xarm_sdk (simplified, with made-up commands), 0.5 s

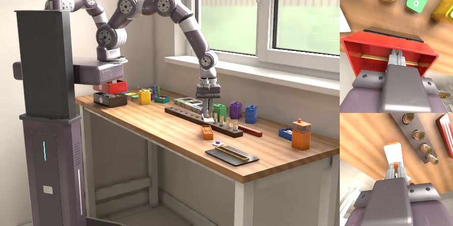R 62 -621 910, 0 1 -100, 41 -91 0, 11. L 436 27 916, 0 0 -100, -48 -88 0, 4. Base. Camera -1620 -1144 1371, 90 37 -25, 38 -93 -1
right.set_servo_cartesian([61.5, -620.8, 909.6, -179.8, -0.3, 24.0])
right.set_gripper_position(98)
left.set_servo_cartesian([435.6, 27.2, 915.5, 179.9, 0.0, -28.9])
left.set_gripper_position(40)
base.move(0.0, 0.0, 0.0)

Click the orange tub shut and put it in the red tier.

right.set_servo_cartesian([54.9, -619.6, 861.9, -179.9, -0.1, 24.0])
right.set_gripper_position(0)
left.set_servo_cartesian([434.0, 28.2, 889.2, 179.9, 0.1, -28.9])
left.set_gripper_position(0)
